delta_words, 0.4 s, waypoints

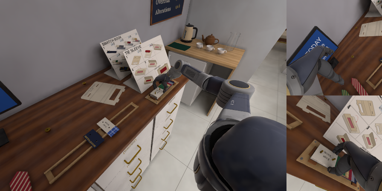R 113 553 652, 0 100 0, -78 0 63, 52, tips 15 12 124, 23 78 125, 6 78 125, -10 43 56, -22 42 51. L -477 230 214, 0 100 0, 52 0 -86, 96, tips 15 12 123, 21 -106 124, 4 -106 125, -13 -107 122, -28 -104 102. Base. Head -31 43. Camera 592, 0 69 73, 100 0 0

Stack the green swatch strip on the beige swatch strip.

R right 0 open 6t500497500i500504500m500504500r500500500l501499501 L right 0 tipaway 0 B500500500
